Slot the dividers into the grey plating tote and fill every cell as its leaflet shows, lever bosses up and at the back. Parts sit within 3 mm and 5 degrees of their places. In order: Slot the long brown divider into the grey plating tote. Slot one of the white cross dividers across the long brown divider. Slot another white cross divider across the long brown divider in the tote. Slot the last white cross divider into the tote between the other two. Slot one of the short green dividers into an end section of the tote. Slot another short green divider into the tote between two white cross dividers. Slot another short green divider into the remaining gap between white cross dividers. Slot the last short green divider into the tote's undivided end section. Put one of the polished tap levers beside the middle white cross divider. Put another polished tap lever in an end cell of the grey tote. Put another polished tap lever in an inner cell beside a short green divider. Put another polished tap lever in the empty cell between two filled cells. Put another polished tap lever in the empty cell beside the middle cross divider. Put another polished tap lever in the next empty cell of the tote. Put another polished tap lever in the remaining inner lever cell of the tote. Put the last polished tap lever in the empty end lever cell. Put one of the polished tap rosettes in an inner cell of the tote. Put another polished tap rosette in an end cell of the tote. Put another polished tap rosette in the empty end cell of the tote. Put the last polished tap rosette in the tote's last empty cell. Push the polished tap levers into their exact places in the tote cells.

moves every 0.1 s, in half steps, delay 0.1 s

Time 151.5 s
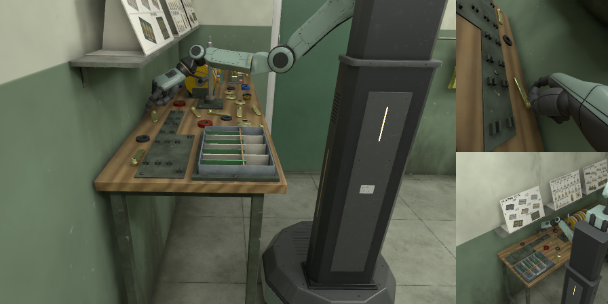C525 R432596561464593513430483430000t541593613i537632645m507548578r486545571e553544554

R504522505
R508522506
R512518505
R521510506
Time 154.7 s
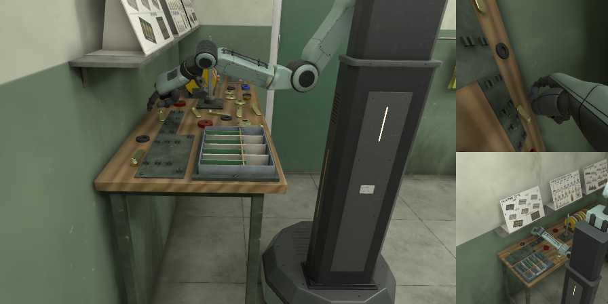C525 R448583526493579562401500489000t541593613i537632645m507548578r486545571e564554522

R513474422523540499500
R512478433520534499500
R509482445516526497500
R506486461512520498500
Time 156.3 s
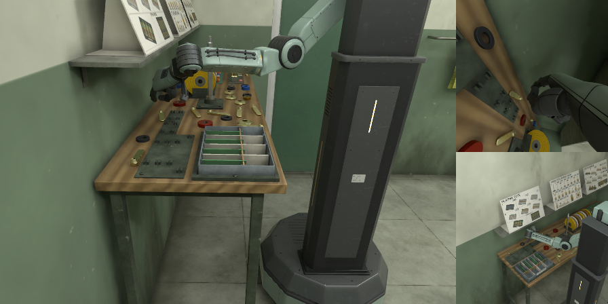C525 R452576528519565574403499525000t541593613i537632645m507548578r486545571e549534517

B521500501
hold
hold
hold
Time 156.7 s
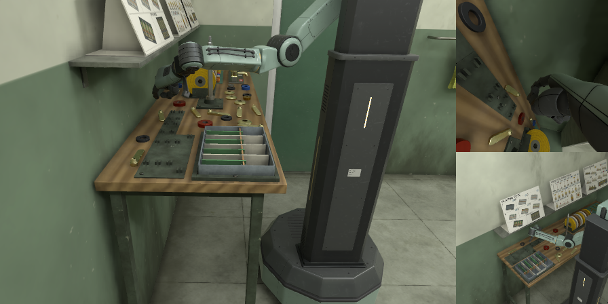C525 R452576535518565574403499525000t541593613i537632645m507548578r486545571e549534527

hold
hold
hold
hold
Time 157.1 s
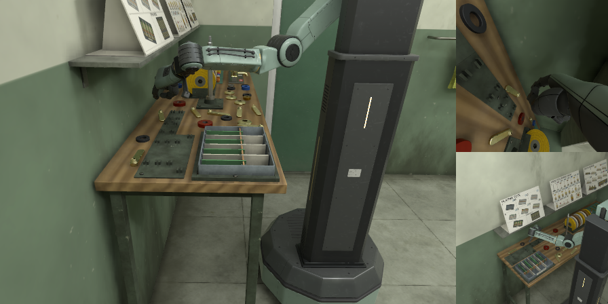C525 R452576535518565574403499525000t541593613i537632645m507548578r486545571e549534527

hold
hold
hold
Re500506500
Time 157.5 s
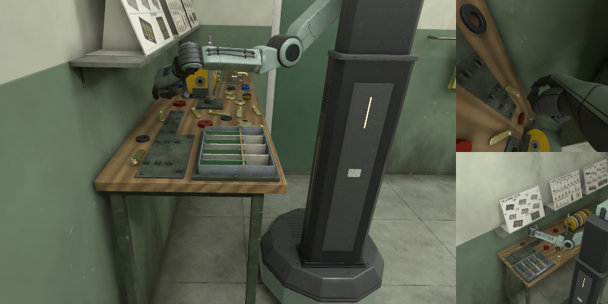C525 R452576535518565574403499525000t541593613i537632645m507548578r486545571e549534527

R500498500e500512500
Re500516500
Re500518500
Re500520500
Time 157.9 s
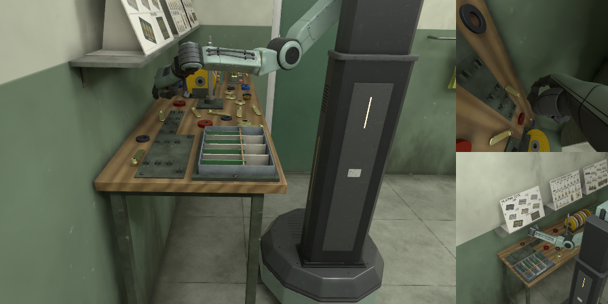C525 R452576534518565574403499525000t541593613i537632645m507548578r486545571e549536527

Re499522498
Re499526498
R500498500e497528500
Re496530498
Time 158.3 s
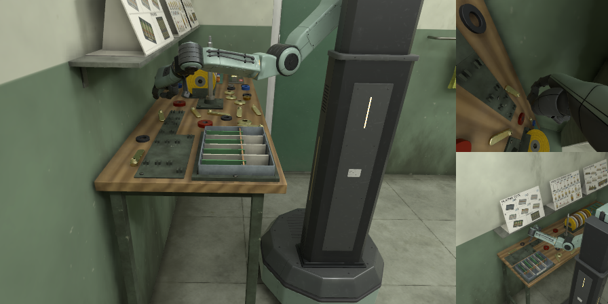C525 R452576535518565574403499525000t541593613i537632645m507548578r486545571e548541527

Re496530498
Re495532497
Re495532497
Re495532497
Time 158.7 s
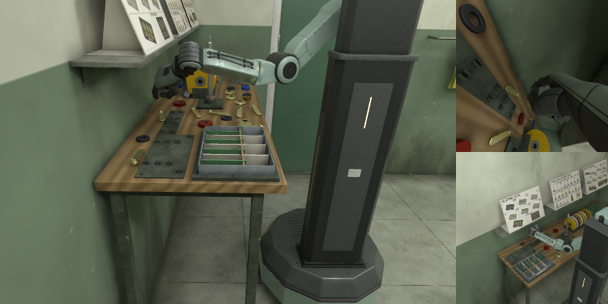C525 R452576535518565574403499525000t541593613i537632645m507548578r486545571e548548526

Re493530495
Re493530495
Re492530496
Re492530496
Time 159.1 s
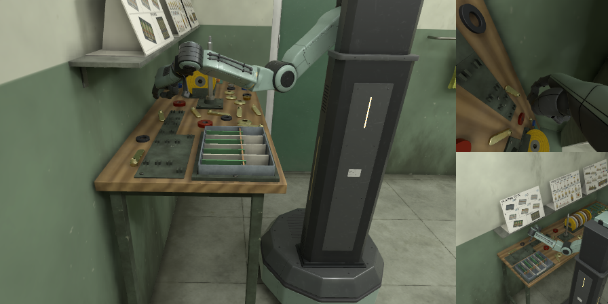C525 R452575535518565574403499525000t541593613i537632645m507548578r486545571e546555526

Re491528495
Re491528495
Re491528495
Re491528495
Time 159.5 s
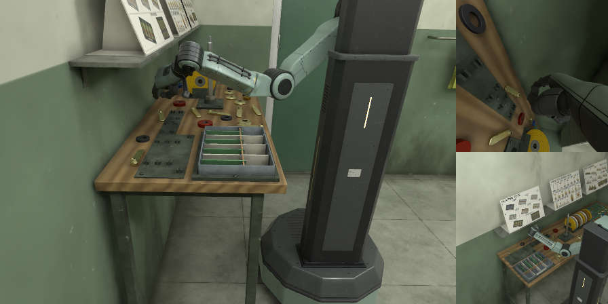C525 R452575535518565574403499525000t541593613i537632645m507548578r486545571e545562525

Re491526495
Re491524495
Re491524495
Re491524495
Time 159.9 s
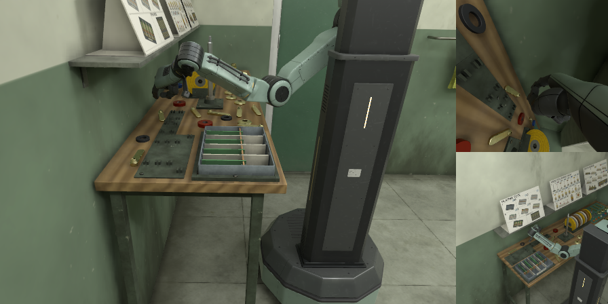C525 R452575535518565574403499525000t541593613i537632645m507548578r486545571e543568524

Re491524495
R500500500e491520495
Re493516495
Re495512497
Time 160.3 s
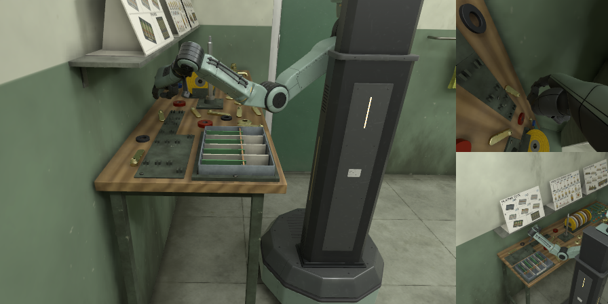C525 R452575535518565574403499525000t541593613i537632645m507548578r486545571e540573523

Re495512497
R500502500
Re499508498
hold
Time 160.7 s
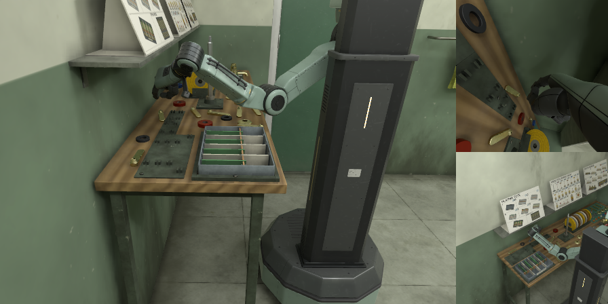C525 R452575535518565574403499525000t541593613i537632645m507548578r486545571e539576522

hold
hold
hold
R500510518503506500500
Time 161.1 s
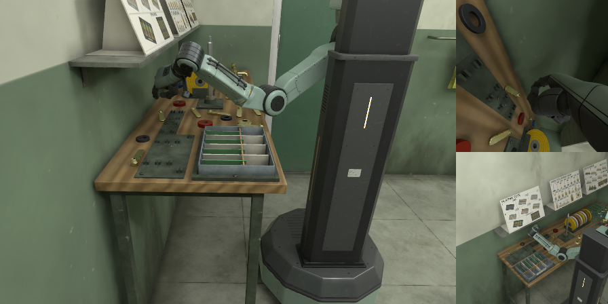C525 R452575535518565574403499525000t541593613i537632645m507548578r486545571e539576522

R499520540503510500500
R498532559504516502500
R496538574507520502500
R496542579507522502500
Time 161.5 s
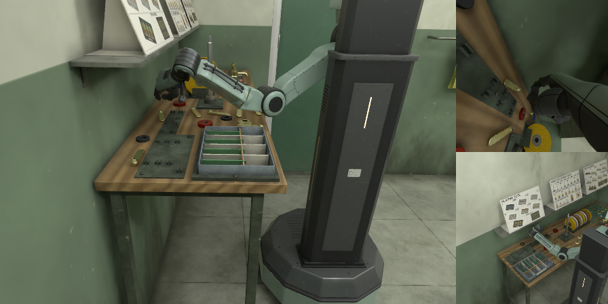C525 R452580544525563574406497534000t541593613i537632645m507548578r486545571e539578525

R496542582507522502500
R495542585507524502500
R495540578506526500500
R493526545500526503500
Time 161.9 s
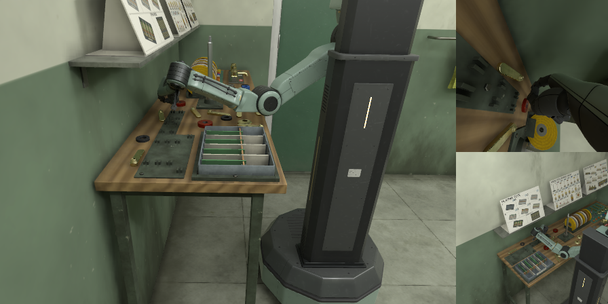C525 R452590563538560571414494551000t541593613i537632645m507548578r486545571e536580534

R491510511495528504500
R493502498493530504500
R495498522493522504500
R495496556494514502500
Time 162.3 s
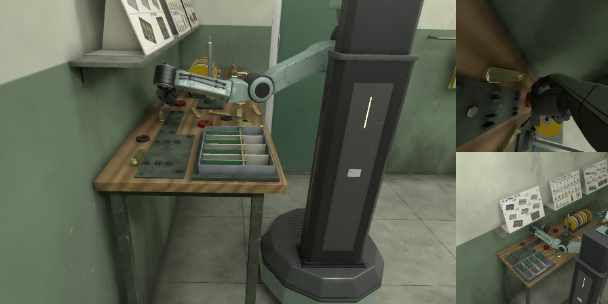C525 R451592566550562561425494566000t541593613i537632645m507548578r486545571e529568536

R496496579496508501500
R498498588
R499500592
R499500592
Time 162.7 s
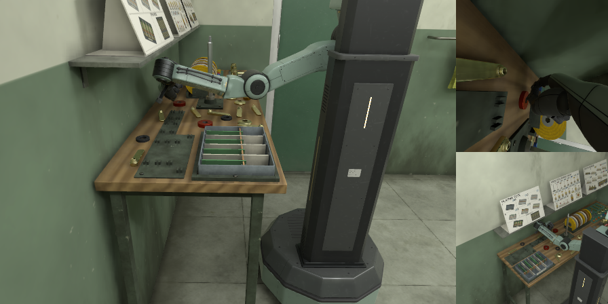C525 R450592583553564555430496572000t541593613i537632645m507548578r486545571e526567545

R499498592
R499500592
R496496592499500496500
R496494592498500491500
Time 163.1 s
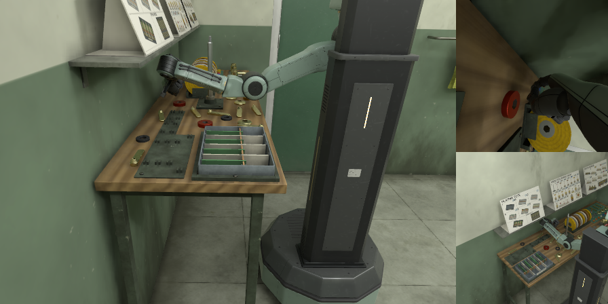C525 R450592604554564555431496572000t541593613i537632645m507548578r486545571e527571556

R496492592497500490500
R498494591497498490500
R496492579497498490500
R497496565496500493500
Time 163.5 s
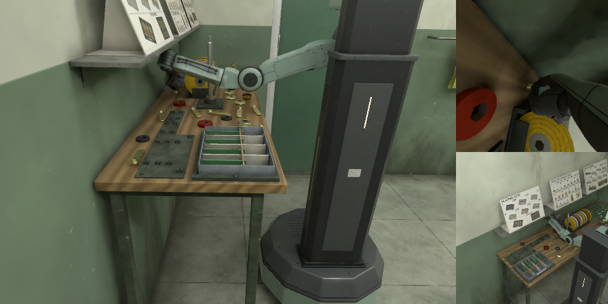C525 R450590624559561553430504572000t541593613i537632645m507548578r486545571e524565567

R498496544499500496500
R499498527
R499498514500498500500
hold
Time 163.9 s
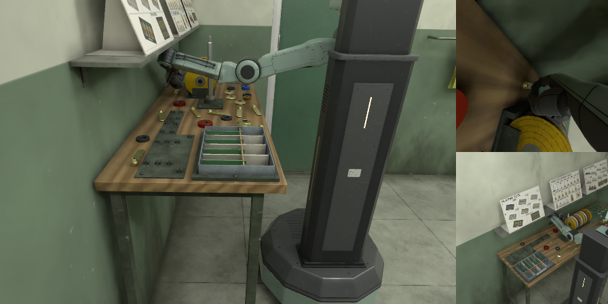C525 R449590633561559553431508572000t541593613i537632645m507548578r486545571e522559573

hold
hold
R502506499
R503512497498502501500
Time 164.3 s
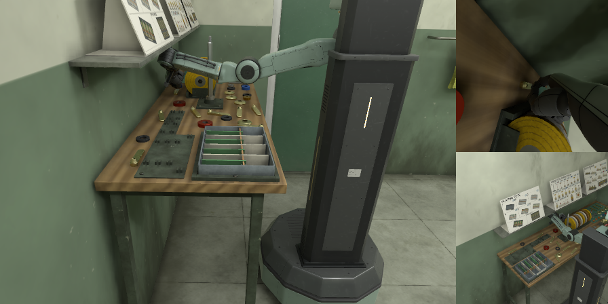C525 R449590633561559553431508572000t541593613i537632645m507548578r486545571e522559573

R502514490
R503512485
R502510475501500502500
R503504469501502504500
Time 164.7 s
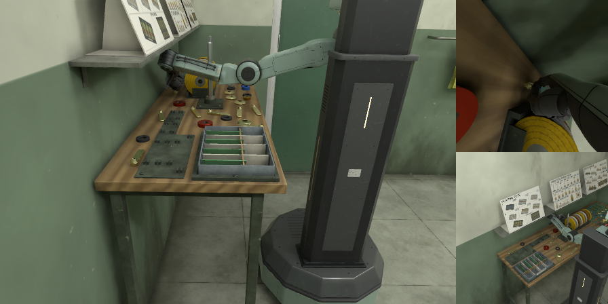C525 R450593631561560552431507572000t541593613i537632645m507548578r486545571e523561573

R502502465501500504500
R500502466501500504500i501499500
R501504467501500504500
R500504466503500503500
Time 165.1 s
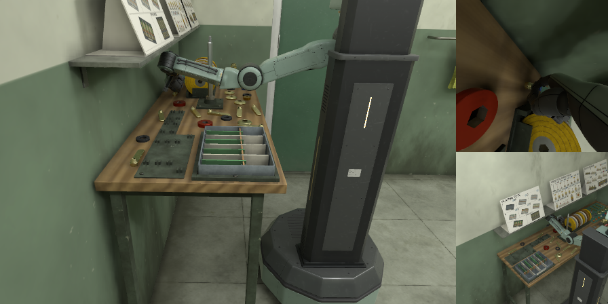C525 R450593623559562552431504573000t541593613i536632645m507548578r486545571e524565569

R501504467503500503500i501499500
R503502469
R501502473500500503500
R500502479500500503500
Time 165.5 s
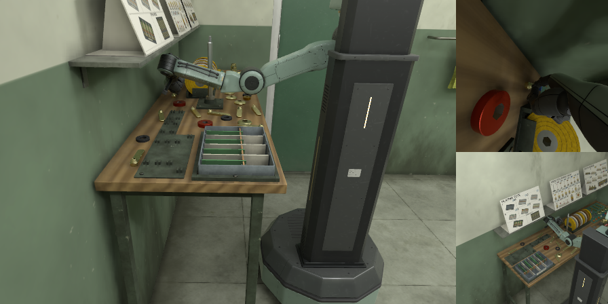C525 R450594616557562553431501572000t541593613i537632645m507548578r486545571e525568564

R501502483501500502500
R501502486501500502500
hold
R500500497
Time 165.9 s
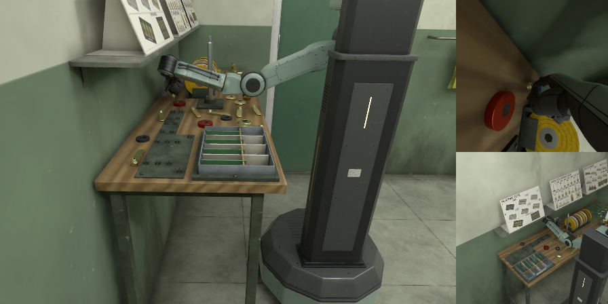C525 R450594613556563554431499573000t541593613i537632645m507548578r486545571e526569562

hold
hold
R499502498
R498504494
R498504488
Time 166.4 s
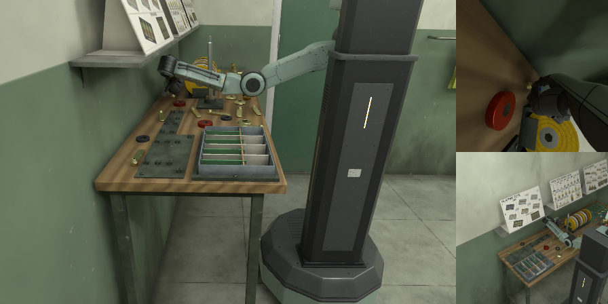C525 R450594613556563554431499573000t541593613i537632645m507548578r486545571e526569562

R500504482500500503500i502499501
R501504476
R502504472501500502500
R502504465501498502500
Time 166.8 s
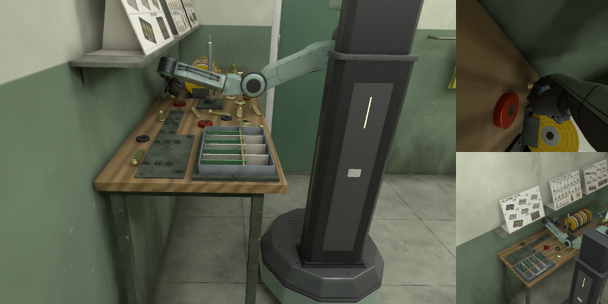C525 R450595609555564554432497573000t541593613i536633645m507548578r486545571e526570560

R502504462500498503500i502498501
R502504459
R501502457i502499500
R501502457500498500500i502500500
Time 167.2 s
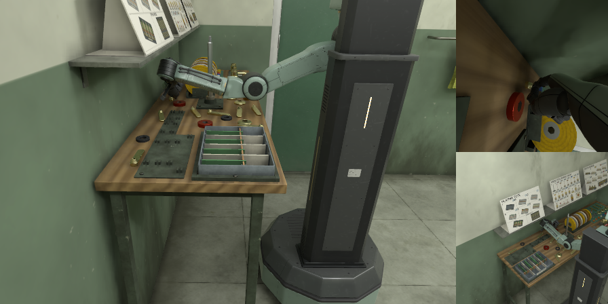C525 R450595601553565555431495572000t541593613i537632645m507548578r486545571e527572556

R501502457498498501500
R501500455i501499500
R502500456i501499500
R502500456497498500500i501499500
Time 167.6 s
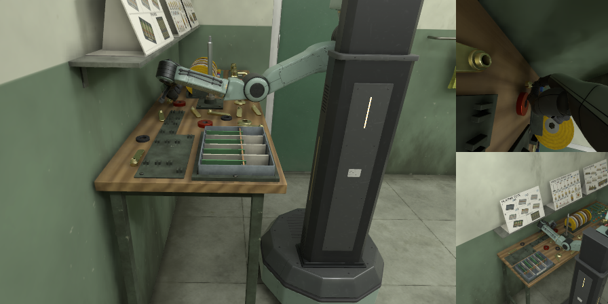C525 R450596591552566555431494572000t541593613i538633645m507548578r486545571e528571551

R501500457i501498500
R501500457i500497501
R501500457
R501500457498498501500
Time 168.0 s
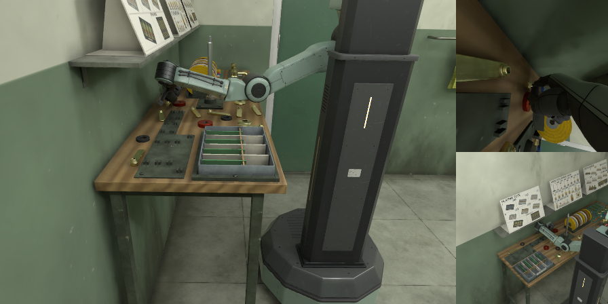C525 R450596582551566555430495571000t541593613i538632645m507548578r486545571e528570546

R502500456
R504500458
R502500459
R502502465497498500500
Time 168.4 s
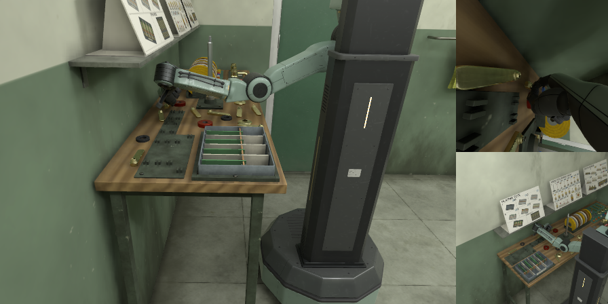C525 R451596573550567555430494571000t541593613i537631645m507548578r486545571e528569541

R500500469
R501500473i501500500
R501500476
R500500482
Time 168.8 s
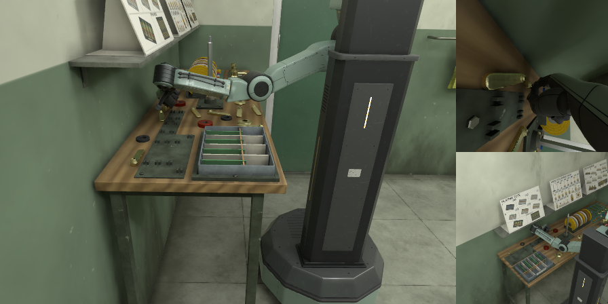C525 R451596565549567555429495570000t541593613i537631645m507548578r486545571e528567537

R501500486
R500496494
R501492502
R500486506
